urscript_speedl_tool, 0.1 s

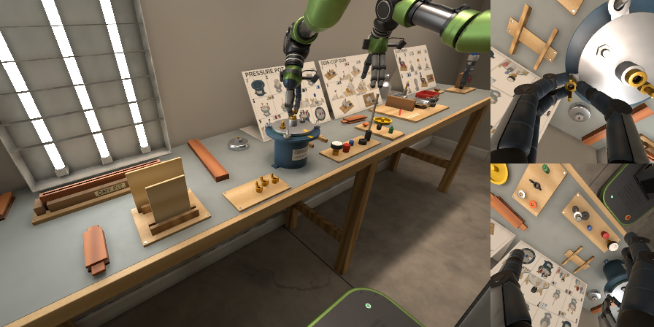R 446 186 903, 0 100 0, -15 0 -99, 126, tips 0 -80 142, 12 79 144, -12 79 144. L 156 267 826, 5 100 7, -43 8 -90, 8, tips 0 14 145, 12 -12 146, -12 -11 146. Base. Camera 428, -2 50 87, 100 4 0

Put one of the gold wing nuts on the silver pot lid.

speedl(in_tool([0.000, 0.000, 0.000, 0.00, 0.00, 0.00]), a=5) # right
rq_move(0) # right
set_thumb([0.000, 0.000, 0.000]) # right
set_index([0.000, 0.000, 0.000]) # right
set_middle([0.000, 0.000, 0.000]) # right
speedl(in_tool([-0.002, -0.002, 0.010, 0.00, 0.00, 0.00]), a=5) # left
rq_move(255) # left
set_thumb([0.000, 0.000, 0.000]) # left
set_index([0.000, 0.000, 0.000]) # left
set_middle([0.000, 0.000, 0.000]) # left
set_base([0.000, 0.000, 0.00])
